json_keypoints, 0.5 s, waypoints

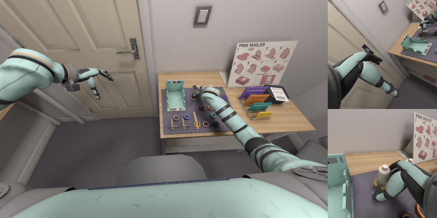R 571 -247 871, 41 40 -82, 70 -71 0, 21, tips 14 15 91, 14 61 92, 5 37 54. L 424 220 1098, 3 -19 -98, -93 36 -10, 81, tips 13 10 103, 18 -89 104, 3 -90 105. Base. Camera 93 -4 1434, 53 -3 -84, -6 -100 0
{"right": {"points": [522.6, -295.7, 969.7, 556.9, -232.6, 871.4, 586.0, -262.2, 871.3], "thumb": [13.8, 15.1, 91.2], "index": [13.7, 61.0, 92.0], "middle": [5.2, 37.4, 53.8]}, "left": {"points": [420.5, 243.2, 1216.1, 377.3, 238.4, 1093.4, 470.7, 202.3, 1103.2], "thumb": [12.8, 10.3, 103.3], "index": [17.8, -89.0, 104.3], "middle": [3.4, -89.5, 105.2]}, "base": [0.0, 0.0, 0.000]}

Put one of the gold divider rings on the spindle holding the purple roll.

{"right": {"points": [522.9, -295.4, 971.8, 556.7, -231.7, 873.4, 586.9, -262.5, 873.3], "thumb": [13.7, 13.6, 91.3], "index": [13.7, 62.6, 92.0], "middle": [5.2, 36.9, 54.5]}, "left": {"points": [420.8, 243.2, 1215.9, 377.6, 238.3, 1093.2, 471.0, 202.2, 1103.0]}, "base": [-0.1, -0.1, 0.000]}
